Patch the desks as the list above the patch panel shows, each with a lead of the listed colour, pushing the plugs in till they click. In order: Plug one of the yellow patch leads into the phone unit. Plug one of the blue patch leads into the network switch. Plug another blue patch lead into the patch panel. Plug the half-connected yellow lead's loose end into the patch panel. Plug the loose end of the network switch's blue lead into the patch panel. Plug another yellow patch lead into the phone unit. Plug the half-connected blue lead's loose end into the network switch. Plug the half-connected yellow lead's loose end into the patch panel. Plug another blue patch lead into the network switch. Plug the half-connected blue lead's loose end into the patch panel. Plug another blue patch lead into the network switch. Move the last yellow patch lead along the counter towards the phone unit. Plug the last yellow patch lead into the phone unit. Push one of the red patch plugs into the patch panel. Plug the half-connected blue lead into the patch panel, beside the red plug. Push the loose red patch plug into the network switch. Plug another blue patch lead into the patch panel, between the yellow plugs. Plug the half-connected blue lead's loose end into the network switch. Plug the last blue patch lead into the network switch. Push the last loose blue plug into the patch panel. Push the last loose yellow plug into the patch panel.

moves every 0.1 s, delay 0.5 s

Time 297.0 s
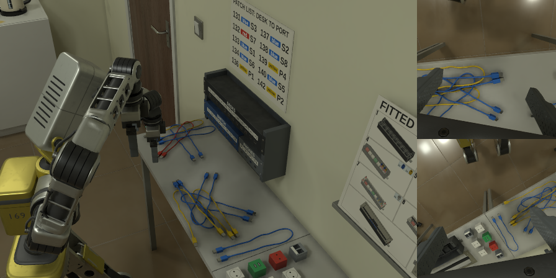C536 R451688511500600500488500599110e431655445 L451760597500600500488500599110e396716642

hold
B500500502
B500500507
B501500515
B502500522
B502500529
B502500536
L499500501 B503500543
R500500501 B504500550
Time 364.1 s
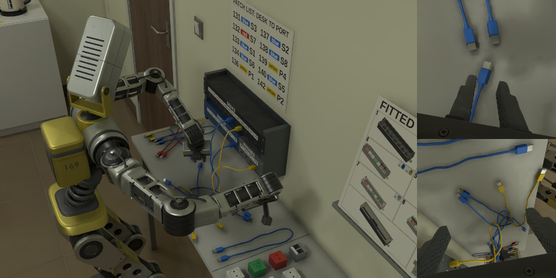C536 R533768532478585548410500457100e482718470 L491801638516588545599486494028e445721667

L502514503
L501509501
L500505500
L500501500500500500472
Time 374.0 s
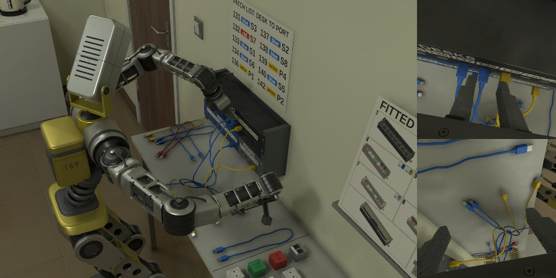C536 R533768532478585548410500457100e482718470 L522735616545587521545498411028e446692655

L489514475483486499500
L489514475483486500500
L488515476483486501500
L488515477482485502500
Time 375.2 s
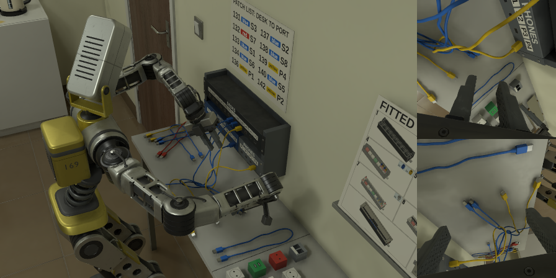C536 R533768532478585548410500457100e482718470 L507750584547587484584450477028e449705658

L495524486485483508500
L494525487485482509500
L495525488485482510500
L495525489486482510500
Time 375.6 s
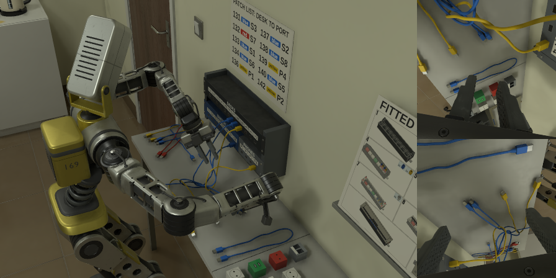C536 R533768532478585548410500457100e482718470 L504757577546585475589454506028e450712657

L495523490487481510500
L494520491488480511500
L496513493491485509500
L498505497496493504500
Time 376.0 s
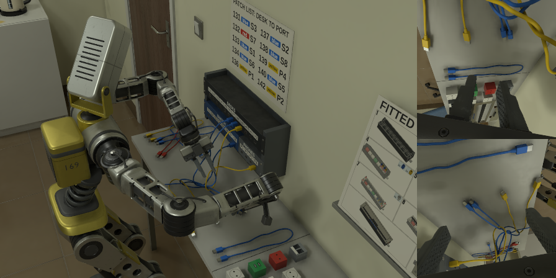C536 R533768532478585548410500457100e482718470 L502767571543584467587470539028e451721657

hold
hold
L500501499499499501500
L498505496495492505500
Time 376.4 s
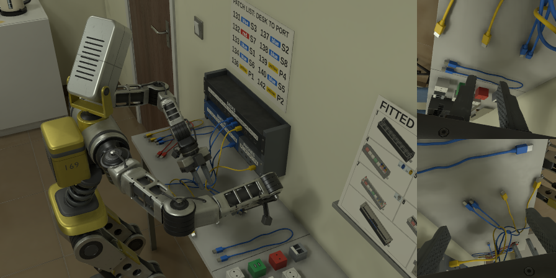C536 R533768532478585548410500457100e482718470 L499777567540583462575494566028e451732655

L495509493491484510500
L494509491489481512500
L494507491488480513500
L494506491488479513500
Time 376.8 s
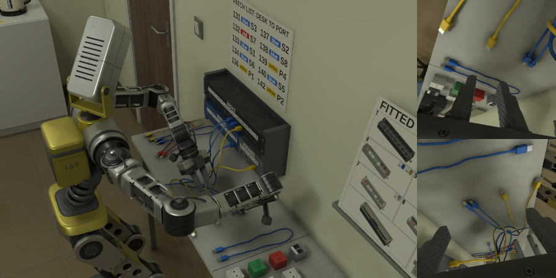C536 R533768532478585548410500457100e482718470 L499779566540583462571499571028e451734654

L494505492489479513500e497513494
L494504492489480514500e497512494
L495504492489480514500e497513494
L495504492489480514500
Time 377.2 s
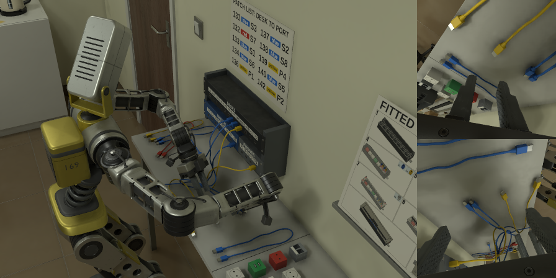C536 R533768532478585548410500457100e482718470 L497782563537583459555515582028e450739653

L496502492489480514500
L496503493489480514500
L495503493490480515500
L495503493490480515500
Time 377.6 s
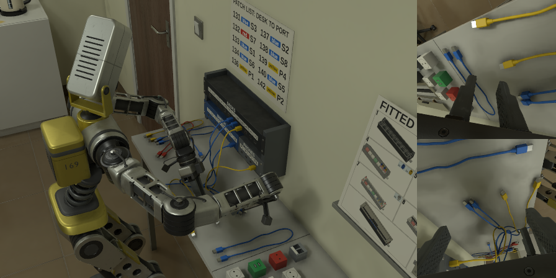C536 R533768532478585548410500457100e482717470 L494784560534583456522538590028e449746650

L496503493490480515500
L496504495490480516500
L496505495490480516500
L497505495491480516500
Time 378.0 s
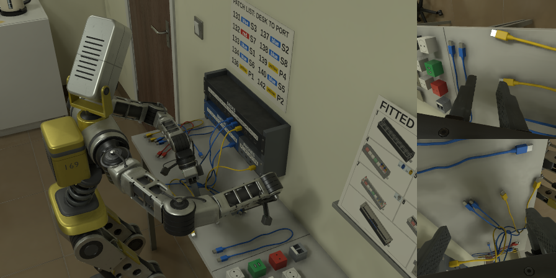C536 R533768532478585548410500457100e482718470 L493785556530582452485554583028e447752648

L497505494491480516500e494511494
L496505495491480517500
L496506495492480517500
L496506495492480517500
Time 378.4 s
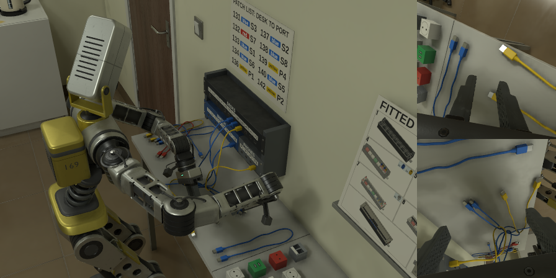C536 R533768532478585548410500457100e482718470 L490787553525581447445557561028e443760644

L496506496492480517500
L496508497492480518500
L496508496493481518500
L496509496494482517500
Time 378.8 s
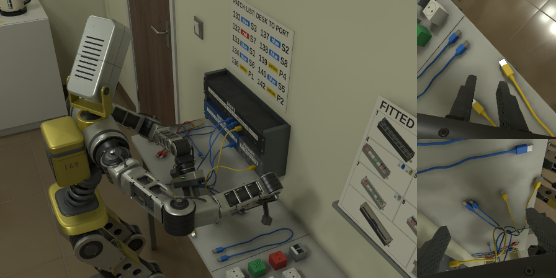C536 R533768532478585548410500457100e482718470 L489789551522580444421548537028e441764642

L497511497494484515500
L497514498495488512500
L498515498497491508500
L499514499499495504500e495504500
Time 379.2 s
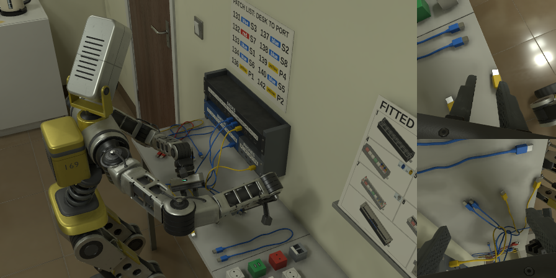C536 R533768532478585548410500457100e482718470 L487792550519578441404527505028e437770638

L499512500
L500507500
L500502500500500500500
L500500500
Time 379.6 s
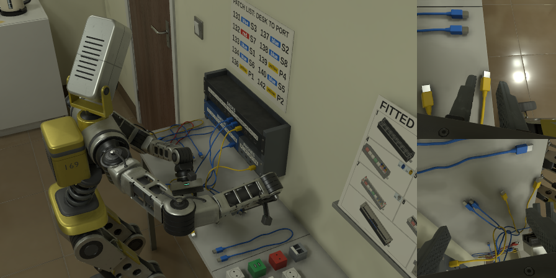C536 R533768532478585548410500457100e482718470 L486797548515577438402504481028e433775635

hold
L500501500500500499500
L500505498498500495500
L501510496497500491500
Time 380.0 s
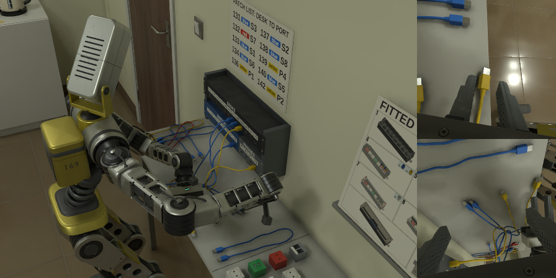C536 R533768532478585548410500457100e482718470 L486802548515577438403500476028e431777635

L501515495497500491500
L502516495498500492500
L501514496499500495500
L501510498
hold
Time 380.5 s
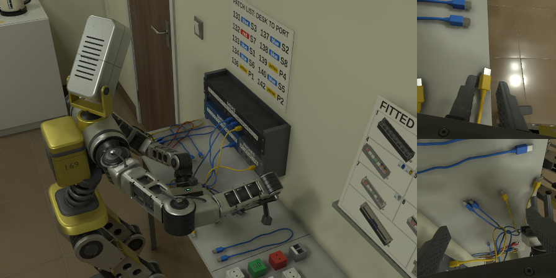C536 R533768532478585548410500457100e482718470 L486802547518575437403503476028e430778635

hold
hold
L500500500500500500472
hold
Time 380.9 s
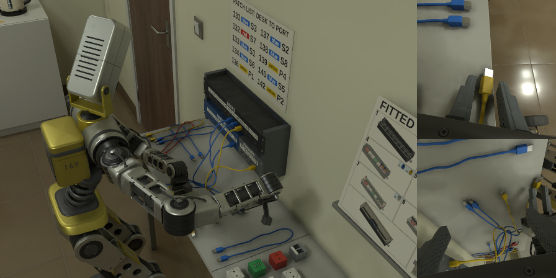C536 R533768532478585548410500457100e482718470 L486809545526571435404513476028e425781635

hold
hold
hold
hold
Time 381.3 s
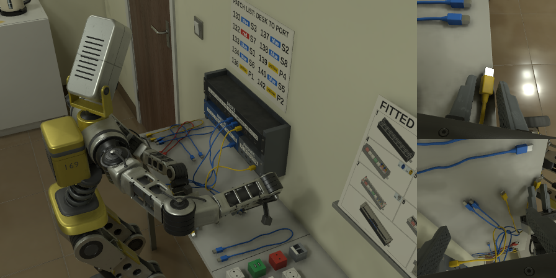C536 R533768532478585548410500457100e482718470 L486810545526571435404513476028e425781635

L499497500
L499493501
L500488502
L500485502500501500500
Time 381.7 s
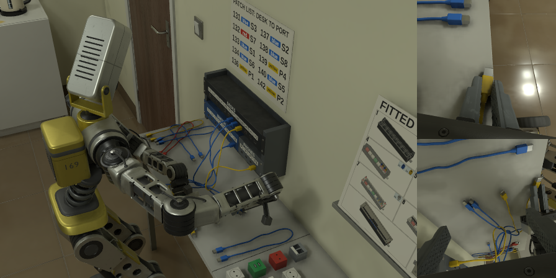C536 R533768532478585548410500457100e482718470 L486810545526571435404513476014e425781635

L499480503500504499500e509492506
L499475503500507499500e513489508
L501472505501512497500
L502469506501517496500
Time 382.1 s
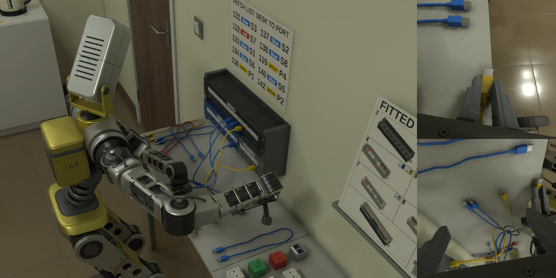C536 R533768532478585548410500457100e482718470 L486808546526571435404513476014e425781635

R500500500 L503468508501520494500
L503470510501521493500
L504471511501521492500
L504472512501521492500
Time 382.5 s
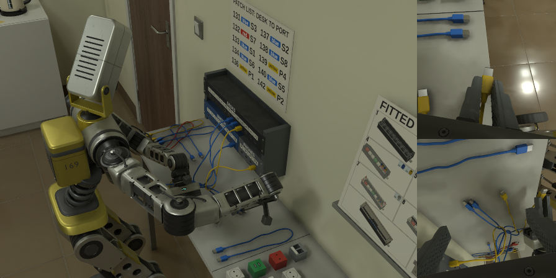C536 R533768532478585548410500457100e482718470 L486799547522571433403515483014e428778638

L503474512500521491500
L503475513498521490500
L502476513497521489500
L502476513497520489500
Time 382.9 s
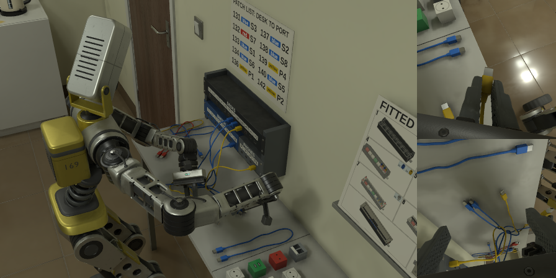C536 R533768532478585548410500457100e482718470 L487785551509571430404524513014e436770641

L501477512495520488500
L500477511494520488500
L499479511494519487500
L498479511493518486500
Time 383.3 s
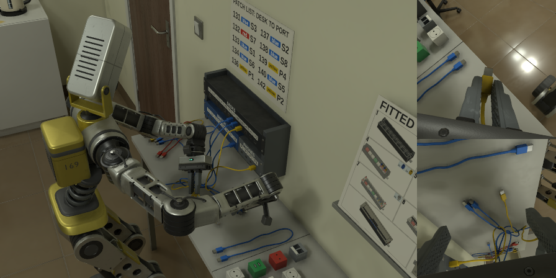C536 R533768532478585548410500457100e482718470 L488774556496569428417538541014e442762643

L497481511492518486500
L496482511491518485500
L495483510491517484500
L495484510491517484500
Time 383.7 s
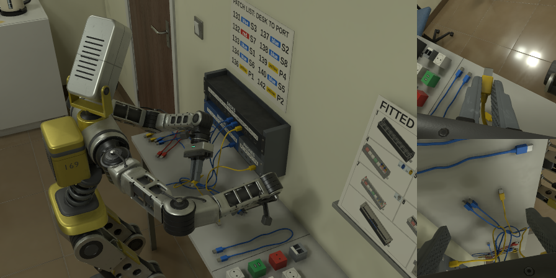C536 R533768532478585548410500457100e482718470 L489764562486565426440555559014e445757645

L494486509491517483500
L494487509491516482500
L493489508491515482500
L492490508491515481500
